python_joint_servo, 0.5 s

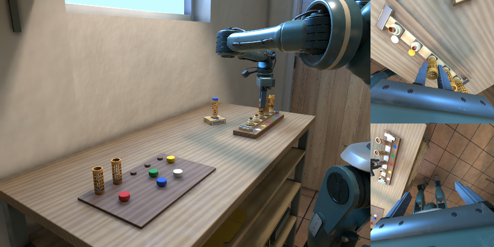R joints 115 35 -86 103 -65 103 -108, 399 -121 377, 0 0 -100, 0 -100 0, 110. L joints 84 38 -96 87 -95 80 -51, 514 193 104, 1 0 -100, 98 -18 1, 24. Torso joints 479. Base. Camera -690 648 392, 95 -9 -29, -10 -100 0
right.servo_j([2.015, 0.611, -1.501, 1.793, -1.135, 1.795, -1.893])
right.gripper.move(0.110)
left.servo_j([1.463, 0.664, -1.671, 1.514, -1.650, 1.391, -0.893])
left.gripper.move(0.024)
torso.move(0.479)
base.move(0.000, 0.000, 0.000)

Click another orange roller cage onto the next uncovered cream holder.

left.servo_j([1.455, 0.662, -1.674, 1.509, -1.655, 1.384, -0.895])
left.gripper.move(0.031)
